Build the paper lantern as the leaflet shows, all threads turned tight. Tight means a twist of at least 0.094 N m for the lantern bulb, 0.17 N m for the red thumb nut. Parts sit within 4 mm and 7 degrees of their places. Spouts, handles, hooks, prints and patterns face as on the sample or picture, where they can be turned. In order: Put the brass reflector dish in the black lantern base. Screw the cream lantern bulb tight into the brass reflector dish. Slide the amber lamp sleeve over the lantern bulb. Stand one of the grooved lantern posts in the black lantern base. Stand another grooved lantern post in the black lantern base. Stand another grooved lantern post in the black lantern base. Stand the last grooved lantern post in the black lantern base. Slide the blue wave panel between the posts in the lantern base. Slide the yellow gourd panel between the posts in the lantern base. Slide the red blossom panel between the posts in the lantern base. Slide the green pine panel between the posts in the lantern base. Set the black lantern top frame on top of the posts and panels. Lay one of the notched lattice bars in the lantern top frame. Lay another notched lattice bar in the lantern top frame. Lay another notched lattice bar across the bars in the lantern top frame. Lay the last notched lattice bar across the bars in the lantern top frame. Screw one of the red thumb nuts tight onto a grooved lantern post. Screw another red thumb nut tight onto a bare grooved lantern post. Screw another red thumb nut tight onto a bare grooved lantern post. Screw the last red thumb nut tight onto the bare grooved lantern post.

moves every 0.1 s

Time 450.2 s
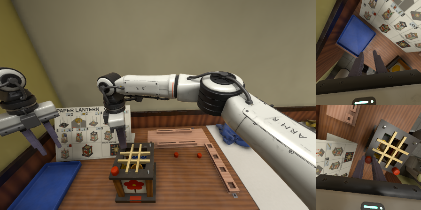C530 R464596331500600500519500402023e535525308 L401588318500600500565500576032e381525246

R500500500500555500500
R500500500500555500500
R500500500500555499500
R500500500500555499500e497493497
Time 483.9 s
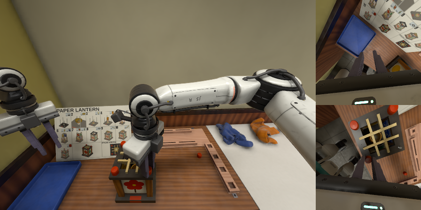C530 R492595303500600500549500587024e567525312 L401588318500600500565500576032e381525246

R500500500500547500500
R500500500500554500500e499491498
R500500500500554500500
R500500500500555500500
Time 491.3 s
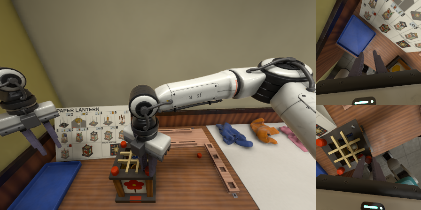C530 R492596303500600500579500438023e566519310 L401588318500600500565500576032e381525246

R500500500500555500500
R500500500500555500500
R500500500500554500500e500490497
R500500500500554500500
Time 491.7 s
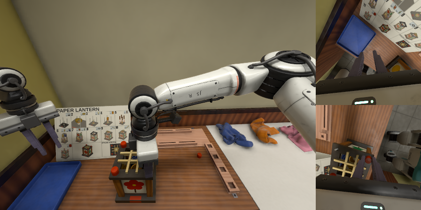C530 R492596303500600500507500400023e566515309 L401588318500600500565500576032e381525246

R500500500500555500500e498488496
R500500500500555500500
R500500500500555500500
R500500501500555501500e498489495
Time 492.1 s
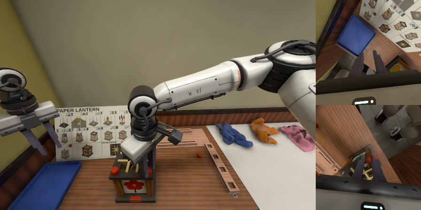C530 R492596303500600500430500429023e565511307 L401588318500600500565500576032e381525246

R500500501500555501500
R500500501500555500500
R500500501500555500500e495486493
R500500501500555500500
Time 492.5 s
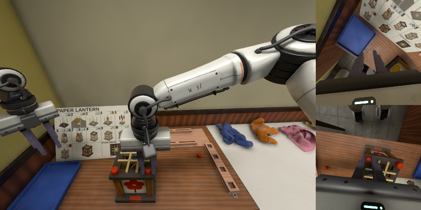C530 R492596303500600500400500506023e564505305 L401588318500600500565500576032e381525246

R500500501500555500500
R500500501500555500500
R500500501500552500510
R500500501500537500509
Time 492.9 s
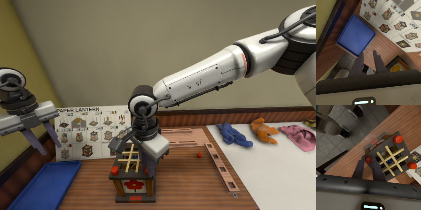C530 R492596303499600500434500575023e562499302 L401588318500600500565500576032e381525246

R500500501500520499500
R500500501500508499500
R500500500500502500500
hold
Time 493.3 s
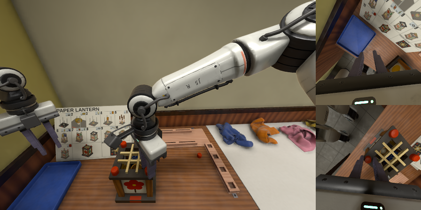C530 R492596303500600500443500582032e561498301 L401588318500600500565500576032e381525246

hold
hold
hold
R500500500500477500500e501504503
R500500500500453500500
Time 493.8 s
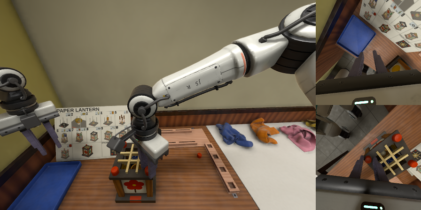C530 R492596303500600500425500566032e561499301 L401588318500600500565500576032e381525246

R500501500500446500500
R500501500500445500500
R500500500500445500500
R500500500500445500500e504511505
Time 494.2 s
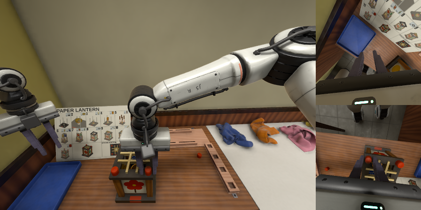C530 R492596303500600500401500487032e563506305 L401588318500600500565500576032e381525246

R500500500500445500500
R500500500500446500500
R500500500500446501500
R500500500500445500500e503510504
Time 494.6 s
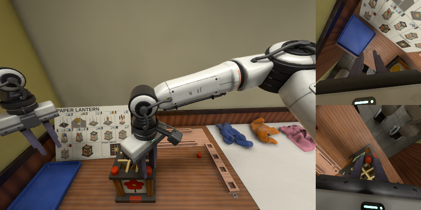C530 R492596303500600500443500418032e565511307 L401588318500600500565500576032e381525246

R500500500500445500500
R499500500500445500500
R501501500500445500500e502508503
R500500500500445500500
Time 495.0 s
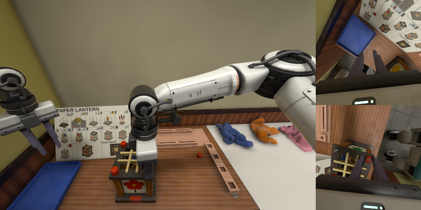C530 R492596303500600500525500403032e566515309 L401588318500600500565500576032e381525246

R500500500500445500500
R500500500500446500500
R500500500500446500500
R500500500500445500500e500506502
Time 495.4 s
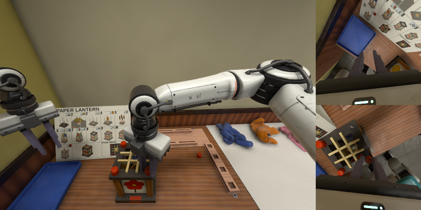C530 R492596303500600500589500454032e566520310 L401588318500600500565500576032e381525246

R500500500500445500500
R500500500500445500500
R500500500500445500500
R500500500500445500500e500505501
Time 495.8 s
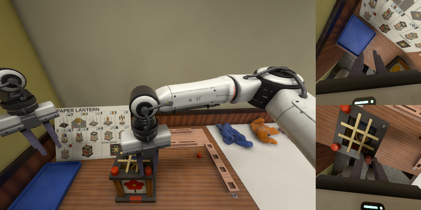C530 R492596303500600500593500536032e567524311 L401588318500600499565500576032e381525246

R500500500500445500500
R500500500500449500496
R500500500500464500500
R500500500501480500500
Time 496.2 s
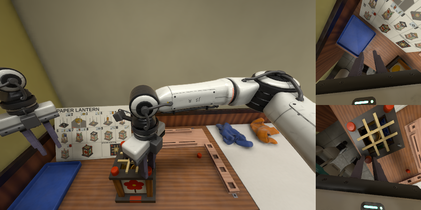C530 R492596303500600500553500585028e567526312 L401588318500600500565500576032e381525246

R500500500501491500496
hold
R500500500500500500496
hold
R500500500500500500496
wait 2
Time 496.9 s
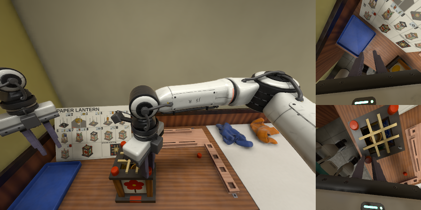C530 R492596303500600500548500587024e567526312 L401588318500600500565500576032e381525246

R500500500500524500500
R500500500500547500500e499491498
R500501500499554500500
R500501500499554500500
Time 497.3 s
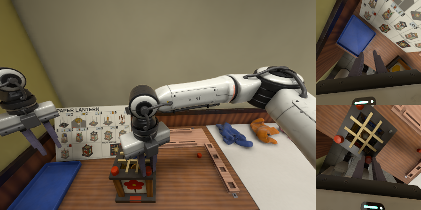C530 R492596303500600500592500538024e567523311 L401588318500600500565500576032e381525246

R500501500500555500500
R500501500500555500500e500491498
R500501500500555500500
R500501500500555500500
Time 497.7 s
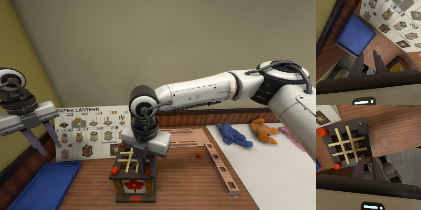C530 R492596303500600500590500456024e566520311 L401588318500600500565500576032e381525246

R500501500500555500500
R500501500500555500500e499490497
R500501500500554500500
R500501500500554500500
